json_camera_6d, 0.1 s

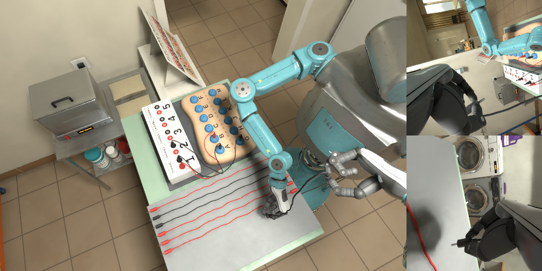R 240 295 924, -47 66 58, 55 74 -39, 0, tips 11 36 124, 19 55 126, 7 45 63. L 254 88 517, -82 30 48, 7 89 -45, 2, tips 17 -34 107, 19 -55 108, 6 -45 63. Base. Camera 1896, -3 -45 -89
{"right": {"position": [0.240, 0.295, 0.924], "rotation": [0.690, -0.137, 0.711, 0.550, 0.738, -0.392], "gripper": 0.000, "thumb": [0.011, 0.036, 0.124], "index": [0.019, 0.055, 0.126], "middle": [0.007, 0.045, 0.063]}, "left": {"position": [0.254, 0.088, 0.517], "rotation": [0.564, 0.338, 0.753, 0.067, 0.890, -0.450], "gripper": 0.002, "thumb": [0.017, -0.034, 0.107], "index": [0.019, -0.055, 0.108], "middle": [0.006, -0.045, 0.063]}, "base": [0.000, 0.000, 0.000]}

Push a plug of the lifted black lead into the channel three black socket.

{"right": {"position": [0.240, 0.295, 0.924], "rotation": [0.690, -0.137, 0.711, 0.550, 0.738, -0.392], "gripper": 0.000, "thumb": [0.017, 0.057, 0.116], "index": [0.020, 0.033, 0.116], "middle": [0.007, 0.045, 0.063]}, "left": {"position": [0.254, 0.088, 0.517], "rotation": [0.563, 0.338, 0.754, 0.067, 0.890, -0.450], "gripper": 0.000, "thumb": [0.017, -0.046, 0.101], "index": [0.022, -0.042, 0.098], "middle": [0.006, -0.045, 0.063]}, "base": [0.000, 0.000, 0.000]}
